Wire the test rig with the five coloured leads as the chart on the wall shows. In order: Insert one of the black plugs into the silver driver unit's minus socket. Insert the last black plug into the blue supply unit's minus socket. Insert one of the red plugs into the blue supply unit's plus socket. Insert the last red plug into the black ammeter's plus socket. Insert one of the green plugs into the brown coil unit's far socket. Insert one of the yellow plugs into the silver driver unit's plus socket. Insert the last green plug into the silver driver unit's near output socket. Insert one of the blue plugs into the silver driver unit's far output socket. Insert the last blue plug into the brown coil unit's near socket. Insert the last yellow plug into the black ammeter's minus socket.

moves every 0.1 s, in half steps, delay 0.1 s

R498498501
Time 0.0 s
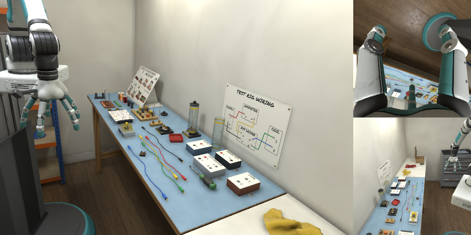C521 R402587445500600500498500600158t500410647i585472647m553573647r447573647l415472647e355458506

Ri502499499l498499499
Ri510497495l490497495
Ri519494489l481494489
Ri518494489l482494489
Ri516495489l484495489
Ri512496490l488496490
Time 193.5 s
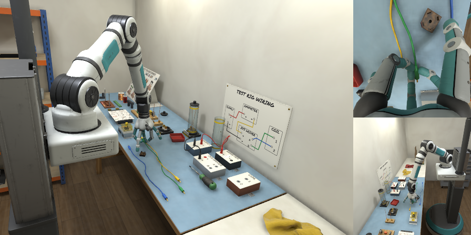C521 R467660559507600495418509557006t500497632i594469643m513516631r493506632l407470643e447511510

R500494497t500510492m494494496r508493493
R505476493t500512489i498501501m493492494r509491491
R508454491499498498500t500512488r509491490
R513426487497498497500t500512488i499500500m492492493r510490490
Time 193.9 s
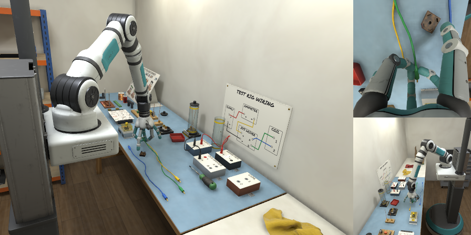C521 R468657558507600495418509557005t500498632i590471645m513516631r493506632l411471645e447510509

R517406483496500495500
R522400479494500492500
R525402477491498492500
R530408467491498492500
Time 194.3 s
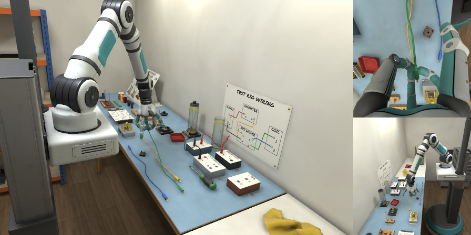C521 R472637555512599491418515556005t500498632i589471645m513515631r493505632l411471645e445498500

R537416456491498492500
R543424446491498489500
R548434439491498489500
R551442434489500491500
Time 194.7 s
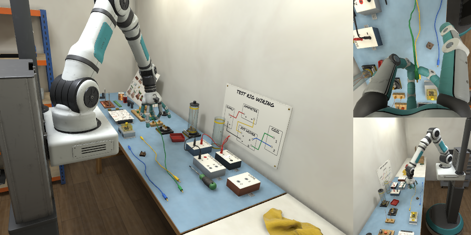C521 R481619545519597486419524553005t500498632i589471645m513515631r493505632l411471645e443487488

R553448430488498489500
R553454427487498487500
R554458424487498487500
R553466420487498487500
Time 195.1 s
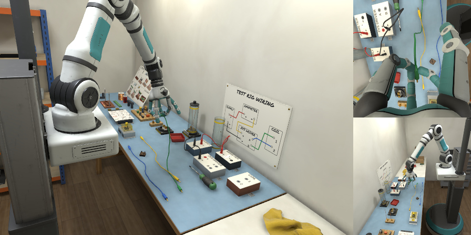C521 R494608529527594478420535550005t500498632i589471645m513515631r493505632l411471645e443481477

R552472415487498487500
R553480414488498486500
R552486412488498486500
R552492412487498487500
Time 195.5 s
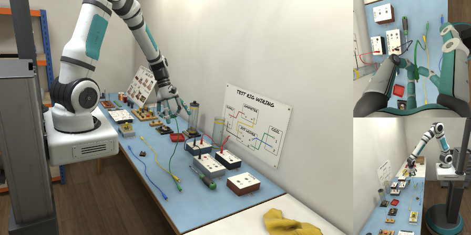C521 R506603510536589470423546545005t500498632i589471645m513515631r493505632l411471645e443478468

R553496414487498487500
R560500419487498487500m492493494
R568504425487498487500
R578510437487498487500
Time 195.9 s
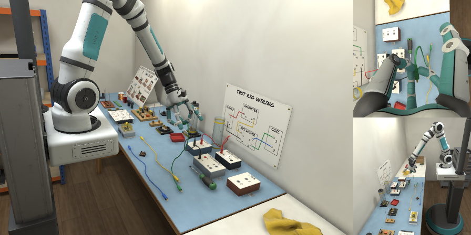C521 R519602492544582463427557539005t500498632i589471645m513515631r493505632l411471645e445477463

R585516449487498487500
R592520460488498486500
R594524466488498486500
R595526470487498487500
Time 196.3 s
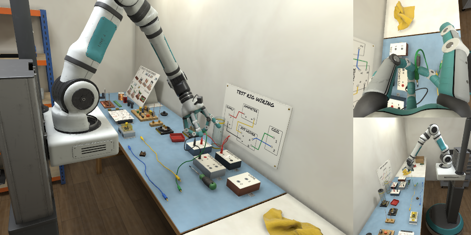C521 R539606481551574456432566532005t500498632i589471645m513515631r493505632l411471645e455481466

R595528473488498489500r510490490
R594532476490498488500
R593534477490498488500
R591538481491498489500
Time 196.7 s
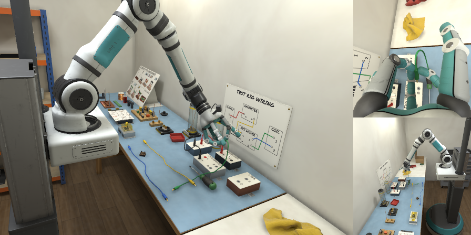C521 R560612475557565450438574525005t500498632i589471645m513515631r493505632l411471645e470490471

R591544484492498491500
R591550487492498491500
R588554489492498491500
R580564493492498491500
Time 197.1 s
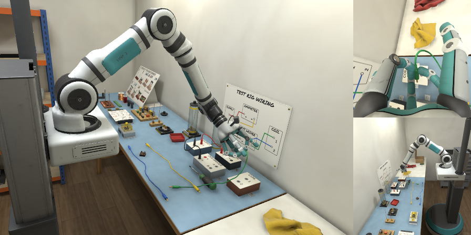C521 R580622472561558446442579519005t500498632i589471645m513515631r493505632l411471645e484504474

R569572495494498492500
R549578496496498495500
R529576497
R510560499
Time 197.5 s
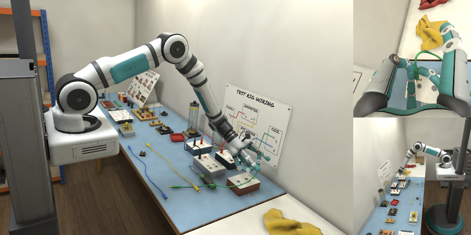C521 R594638471564553444445582515005t500498632i589471645m513515631r493505632l411471645e496523476

R500538500
R498518501
hold
hold
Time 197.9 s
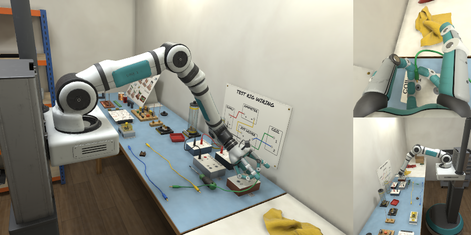C521 R595645471564553444446582515005t500498632i589471645m513515631r493505632l411471645e499531477

R499498498499500498500
hold
hold
hold
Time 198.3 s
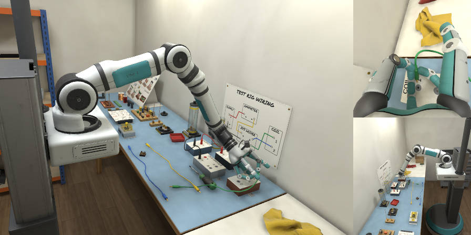C521 R595645471565552444446583515005t500498632i589471645m513515631r493505632l411471645e499531478

R490504506503502500500
R483512514504502499500r511490489
R488514510503502497500
R497514503
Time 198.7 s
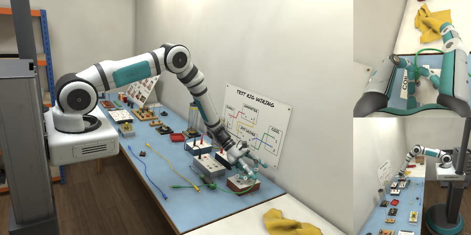C521 R593647473564553444447583517004t500498632i589471645m513515631r493505632l411471645e499531479

R502512499
R502506499501500502500
R498498501502496509500
R495496507504490517500
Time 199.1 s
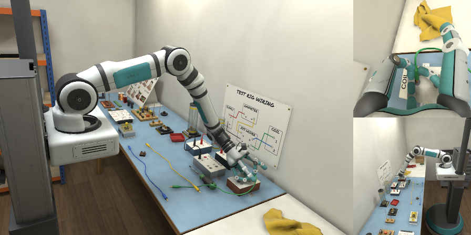C521 R593649474564554444446582517004t500498632i589471645m513515631r493505632l411471645e499534480

R494496508507490520500r510490490
R495498507509490524500
R496498508511492525500
R496500508512492527500t500513488m491494494
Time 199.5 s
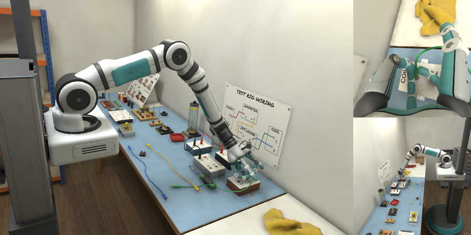C521 R592649476558566452432571517004t500498632i589471645m513515631r493505632l411471645e499528477

R496502508513494528500
R497502505513496525500
R498502504510498515500m490494493
hold
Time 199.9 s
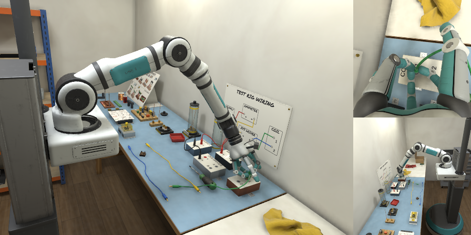C521 R591649478546580461419556519005t500498632i589471645m514515632r493505632l411471645e499525473

hold
R497502497500500500500
hold
hold
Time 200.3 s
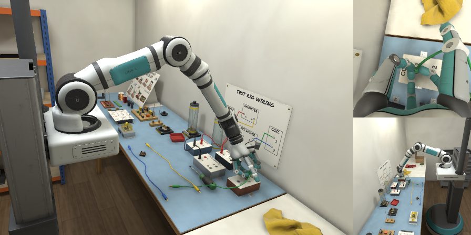C521 R591649478545581462419555520005t500498632i589471645m515515632r493505632l411471645e499525473

hold
R497502503496500508500t500515485i501500500m488492490r511488487
R496502508496498517500t500520477m484487484r515484480l499499500
R498502510499498514500t500521476m484486484r515483480
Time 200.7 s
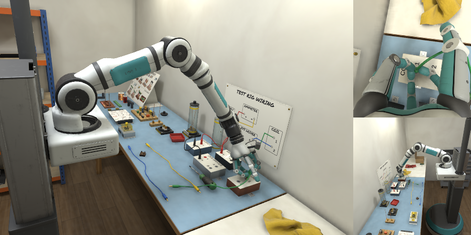C521 R591649479542582461416551518005t500498632i590471645m515515632r493505631l411471645e499525473

R497502505502500506500
R496504501i499500500m483487484l501500501
R497506497
R499506496t500519479m485491488r514484482l502501501
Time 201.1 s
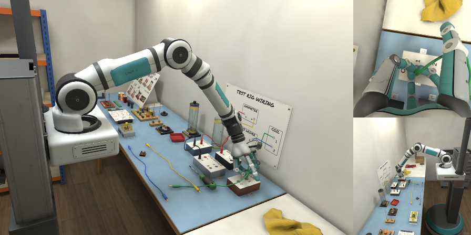C521 R591650480538584462414547518003t500499631i589471645m514512630r493506631l410470645e500527473

R499508496t500521476m484489486r515483480l501501500
R497510497
R497508497
R497506497
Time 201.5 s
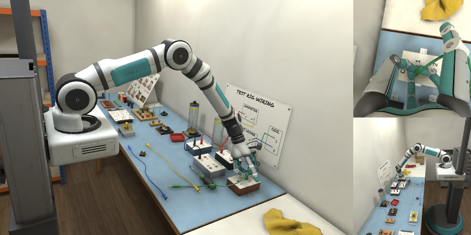C521 R591651480538584462414547518003t500499631i589471645m514511630r493506631l412471645e500527473

Rm484490487
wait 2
R497502497
R499500496
R499500493
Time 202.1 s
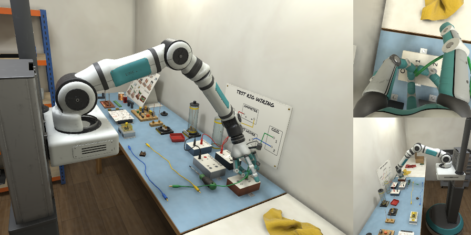C521 R591651480538584462414547518002t500499631i589471645m514511630r493506631l411471645e500527473

R501500492
R499502493
R499506496
R499508496
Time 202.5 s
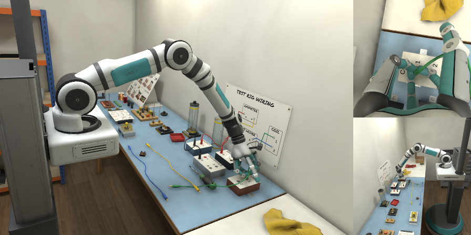C521 R591651479538584462414547518002t500499631i589471645m514512630r493506631l411471645e500527473

R499510496
hold
R496508495
hold
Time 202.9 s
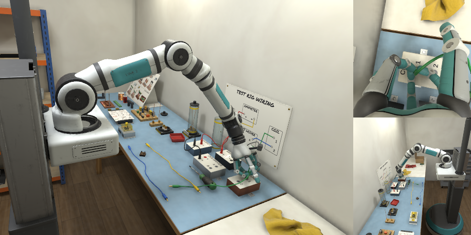C521 R591652479538584462414547518002t500499631i589471645m514511629r493505631l411471645e500528473

hold
R496502495509500511500t500519478m485491490r515483481
R496500495518500519500t500517481m487493492r514485484
R498500494521500522500t500516483m488494493r513486486
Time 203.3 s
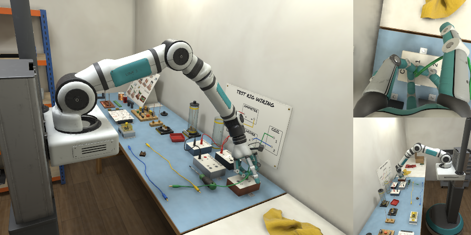C521 R591652480534588466411542520002t500499631i589471645m514511629r493505631l411471645e501528472

R496500495522500523500t500515485m488495494r512487487
R497500497525500524500t500514486m488496494r512488488
R499502496524500522500t500512488m489498495r511490490
R500502497524500522500t500514487m489497495r512489489
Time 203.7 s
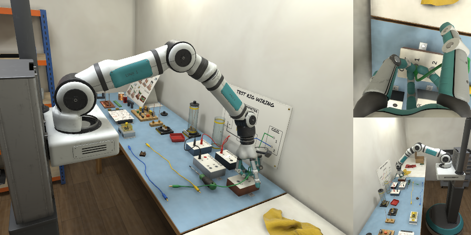C521 R591652479518597482406522526002t500499632i589471645m514511630r493505632l411471645e503528466

R497502500522500520500t500513487
R497502500513500513500
hold
R497500500501500502500t500513487r512489489
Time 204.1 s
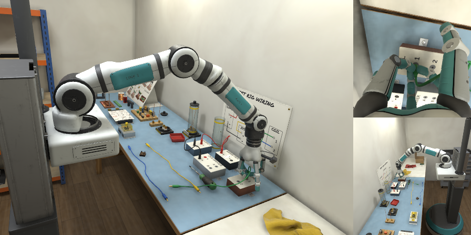C521 R591652480506600494404508527002t500499632i589471645m514511629r492505632l411471645e506531461

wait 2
Rt500510491m493498497r509492493
Rt500503497m497499499r503497498
Rt500499500m500501500r501500500
Rr500501500
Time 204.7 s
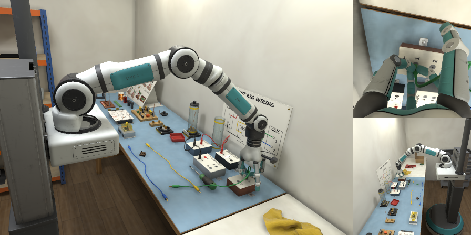C521 R590652480506600495404507527003t500498632i589471645m513511629r492505632l411471645e506532461

Rt500500499m501501500
Rt500500499m500501500r500501499
Rt500498499m502503500r499502499
Rt500492499i508498496m503508501r498506499l492497496
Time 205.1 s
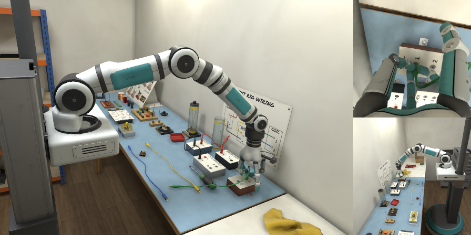C521 R590653480506600495404507527006t500496633i589471645m515512630r491506633l411471645e506532461

Rt500487500i515495491m505512502r498508500l487496492
Rt500488501i516495490m502510503r499508501l487496492
Ri515495490m500505502r500507501l487496491
Rt500497500i510497493m498501501r500502500l491497493
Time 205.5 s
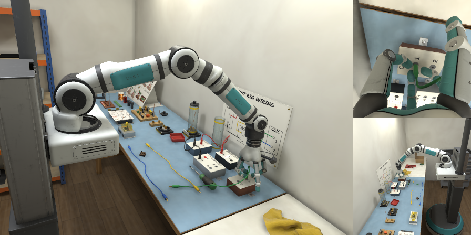C521 R590653480506600495404507527024t500485632i601467639m518521631r489513632l401468639e506532461

Ri507498494m498498500l493497495
Rm498498500r500499500l495498496
Ri502499497m498498500
Ri502499498m498498500l496499497
